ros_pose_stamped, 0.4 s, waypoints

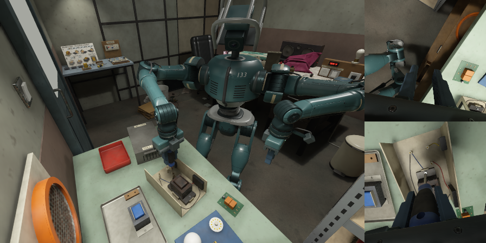R 538 -94 170, 0 0 -100, -93 37 0, 32. L 369 253 172, -1 0 -100, 97 -26 -1, 26. Base. Camera 925 177 662, -73 -40 -56, -46 89 -3
right_pose: {position: {x: 0.5384, y: -0.0941, z: 0.1704}, orientation: {x: -0.562, y: 0.827, z: 0.002, w: 0.001}}
right_gripper: {position: 0.0320}
left_pose: {position: {x: 0.3692, y: 0.2525, z: 0.1717}, orientation: {x: -0.793, y: -0.609, z: 0.003, w: 0.003}}
left_gripper: {position: 0.0257}
base: {forward: 0.0000, left: 0.0000, turn_left: 0.000}

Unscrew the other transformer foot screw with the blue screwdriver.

right_pose: {position: {x: 0.5370, y: -0.0931, z: 0.1703}, orientation: {x: -0.119, y: 0.993, z: 0.006, w: 0.000}}
right_gripper: {position: 0.0000}
left_pose: {position: {x: 0.3691, y: 0.2525, z: 0.1716}, orientation: {x: -0.793, y: -0.609, z: 0.003, w: 0.003}}
